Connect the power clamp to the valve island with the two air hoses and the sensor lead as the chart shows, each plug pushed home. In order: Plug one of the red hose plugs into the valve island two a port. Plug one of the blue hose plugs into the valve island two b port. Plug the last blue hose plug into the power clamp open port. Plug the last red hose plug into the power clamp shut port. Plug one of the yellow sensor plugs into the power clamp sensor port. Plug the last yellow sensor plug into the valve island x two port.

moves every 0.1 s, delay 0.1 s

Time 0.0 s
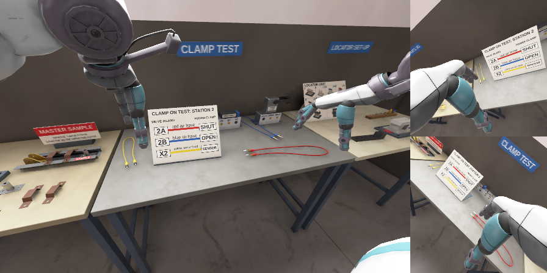C532 R592563354501600500449500586119t521487652i530630654m506630655e666579267 L457545335499600500551501414119t521514652i530370654m506370654e372500251 E470532

hold
R500497500 L500497500e499504502
R500491500e496502506 L501490499e499511507
R500483500501500500500e493500510 L501482499501500500500e500512510
R500477500e493494511 L501476500501500501500e501506509
R500472499e494487512 L500471500e504502508
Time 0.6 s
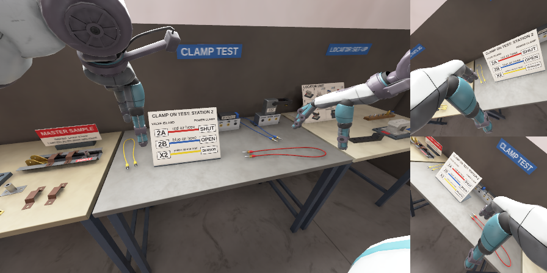C532 R591563355501600501449499586119t521487652i530630654m506630655e664584271 L456544336499600501551501414119t521514652i530370654m506370654e371508254 E470532

R501469499500500501500e495484511 L501468499e505496505
R500472499e496483507 L501472499e505492501
R500475499e497482505 L501475499501500501500e505489499
R500477499e498481503 L501476499e505488497
R500476500501500500500e498481503 L500476499e506488496
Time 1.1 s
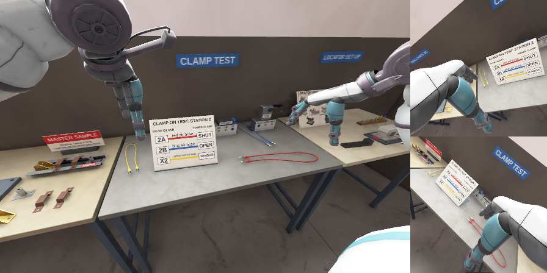C532 R588563360499600501449498586119t521487652i530630654m506630655e658590281 L453543341498600502551503414119t521514652i530370654m506370654e370520262 E470532

R501478500e498482502 L500479499e506489495
R500479500e498483502 L500480500e507490494
R500480500e498482503 L500481500e508492494
R500482500500500499500e498483503 L500483501e509496493
R500487501499500499500e498485501 L499490502499500499500e510501492
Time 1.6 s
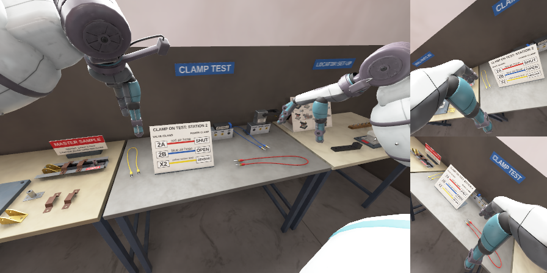C532 R584565369499600502449498586119t521487652i530630654m506630655e652595291 L448546349498600502551503414119t521514652i530370654m506370654e368528268 E470532

R499495502498500499500e497491501 L499498503e510509494
R498502502e497498501 L498505503499500499500e506516499
Re498503501 L499508502e502514503
Le500506503
hold
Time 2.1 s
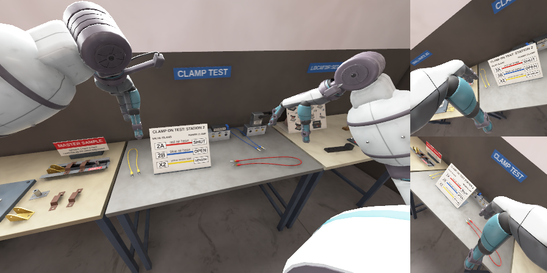C532 R579571375501600500449501586119t521487652i530630654m506630655e647597298 L444553356500600500551500414119t521514652i530370654m506370654e368539272 E470532

hold
hold
Ri498500500m500484500
Ri495500500m500452488
Ri493500499m502432459
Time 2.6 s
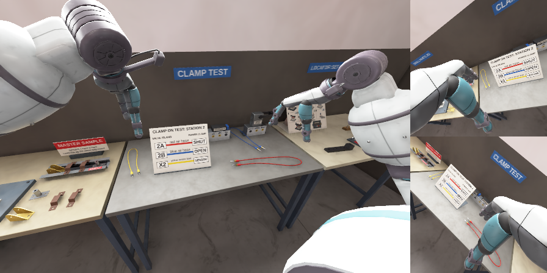C532 R579570376501600500449500586117t521486652i529630654m506618654e647597298 L444552356500600501551501414119t521514652i530370654m506370654e368539272 E470532

Ri494500499m503448443
Rm503477456
Rm501495480
Rm500499494 L500499500
hold
